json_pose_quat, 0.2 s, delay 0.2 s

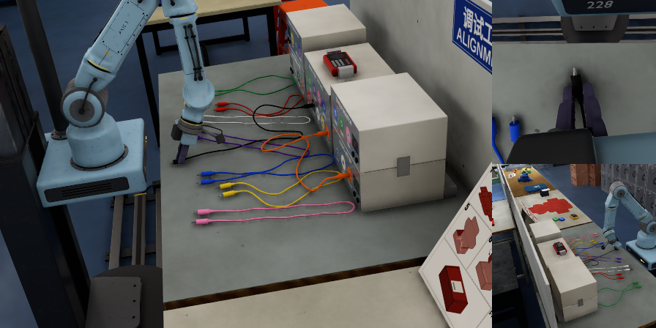R 293 -76 15, -40 -8 -91, -21 98 0, 11. Base. Camera 380 -1637 889, 5 86 -51, 99 -13 -11
{"arm": {"position": [0.293, -0.076, 0.015], "rotation": [0.208, 0.102, -0.973, 0.020], "gripper": 0.011}, "base": [0.000, 0.000, 0.000]}

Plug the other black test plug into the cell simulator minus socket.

{"arm": {"position": [0.298, -0.067, 0.047], "rotation": [0.207, 0.153, -0.966, 0.031], "gripper": 0.000}}
